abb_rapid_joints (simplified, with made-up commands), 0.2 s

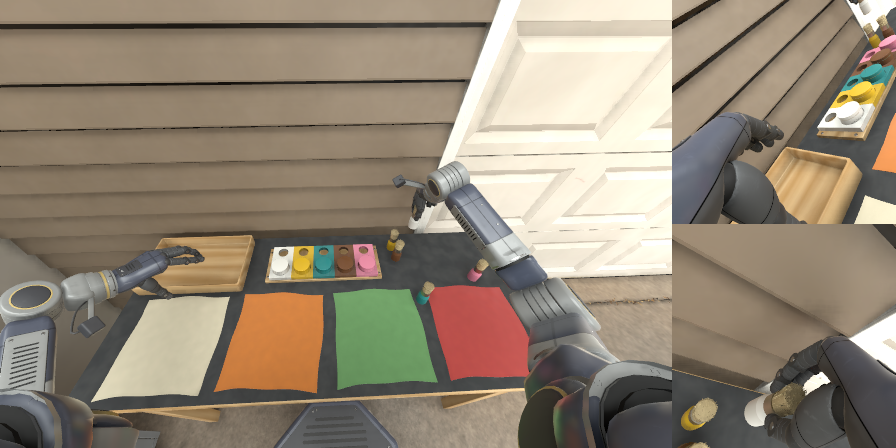R joints 41 62 -61 77 31 -78 38, 636 -286 176, 0 0 -100, 96 -28 1, 19, tips 15 27 124, 24 61 125, 6 61 125, -10 43 56, -22 42 51. L joints 96 43 -66 88 96 -77 -66, 442 386 153, 32 -27 -91, -69 58 -42, 96, tips 15 12 123, 21 -106 124, 4 -106 125, -13 -107 122, -28 -104 102. Torso joints 611. Base. Camera 114 -3 674, 70 -3 -72, -4 -100 0
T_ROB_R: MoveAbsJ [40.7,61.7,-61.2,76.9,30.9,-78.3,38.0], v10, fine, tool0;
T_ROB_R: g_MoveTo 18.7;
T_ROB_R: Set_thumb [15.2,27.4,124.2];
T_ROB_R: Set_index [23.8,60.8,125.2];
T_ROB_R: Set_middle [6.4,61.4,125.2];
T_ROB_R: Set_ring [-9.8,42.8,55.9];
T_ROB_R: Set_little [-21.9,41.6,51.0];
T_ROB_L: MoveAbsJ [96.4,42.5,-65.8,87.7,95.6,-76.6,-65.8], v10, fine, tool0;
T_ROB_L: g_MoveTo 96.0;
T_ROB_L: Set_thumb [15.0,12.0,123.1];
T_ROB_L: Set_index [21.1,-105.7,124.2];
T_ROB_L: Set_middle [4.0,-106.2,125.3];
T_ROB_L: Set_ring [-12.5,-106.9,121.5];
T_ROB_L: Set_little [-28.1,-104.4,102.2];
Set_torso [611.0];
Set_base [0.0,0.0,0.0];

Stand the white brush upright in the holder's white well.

T_ROB_R: MoveAbsJ [37.1,61.2,-62.2,79.4,30.5,-79.6,40.4], v300, fine, tool0;
T_ROB_R: g_MoveTo 4.2;
T_ROB_R: Set_thumb [16.9,41.3,120.3];
T_ROB_R: Set_index [22.3,52.8,122.6];
T_ROB_R: Set_middle [6.2,54.7,122.3];
T_ROB_R: Set_ring [-10.6,42.4,56.1];
T_ROB_R: Set_little [-21.5,41.6,51.0];
Set_base [-0.2,0.0,0.0];
